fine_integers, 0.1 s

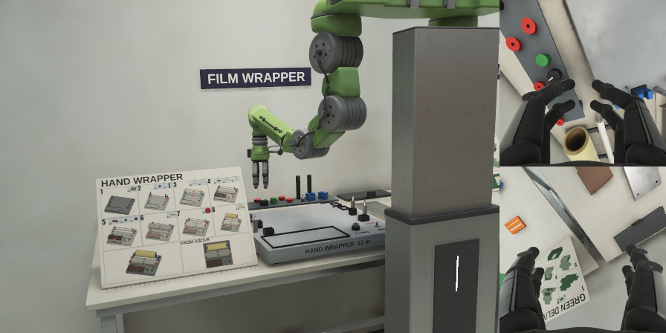R 498 -491 314, 0 0 -100, 56 83 0, 126, tips 18 -74 147, 18 74 147, -18 74 147, -18 -74 147. L 489 298 150, 0 1 -100, -92 39 1, 24, tips 18 21 146, 18 -20 146, -18 -20 146, -18 20 146. Base. Camera -983 779 462, 95 -28 -15, -29 -96 -4
49823,-49093,31377,-9260,-29979,40,12610,1842,-7383,14668,1842,7365,14673,-1842,7365,14673,-1842,-7365,14673,48904,29760,14989,-17391,26131,202,2420,1835,2064,14615,1842,-1956,14600,-1842,-1972,14594,-1842,2025,14586,0,0,0

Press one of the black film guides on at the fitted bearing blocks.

49786,-49081,31392,-9261,-29981,39,12610,1842,-7381,14669,1842,7362,14675,-1842,7362,14675,-1842,-7362,14675,51530,25394,16330,-15308,27454,100,2732,1835,2177,14641,1842,-2170,14637,-1842,-2179,14628,-1842,2206,14619,-22,3,0
